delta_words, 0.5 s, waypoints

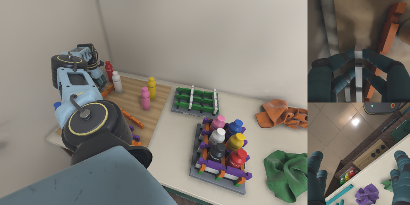R 423 290 -180, 0 100 0, -47 0 88, 112, tips 19 -66 131, 19 66 131, -19 66 131, -19 -66 131. L -324 519 648, 0 100 0, 95 0 -33, 5, tips 19 10 130, 19 -11 131, -19 -10 131, -19 11 130. Base. Head 62 45. Camera 1453, 0 71 71, 100 0 0

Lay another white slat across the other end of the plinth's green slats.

R right 0 tipaway 0 L right 33 up 115 near 1 close 5t500471482i500542465m500541466r500460468 B500500500
